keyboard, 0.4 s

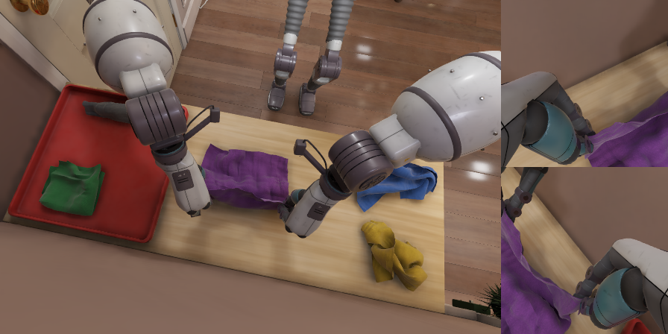R -102 667 133, -2 100 9, 24 9 -97, 0, tips 20 62 149, 34 68 156, 6 64 154. L 111 678 103, -18 95 27, 27 -21 94, 0, tips 21 -51 153, 30 -63 155, 5 -60 153. Base. Camera 765, 3 96 29, 100 -3 0

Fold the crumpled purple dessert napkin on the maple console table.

R> d2 r4 w12 k2 e1 L> d2 r5 w9 k4 j2
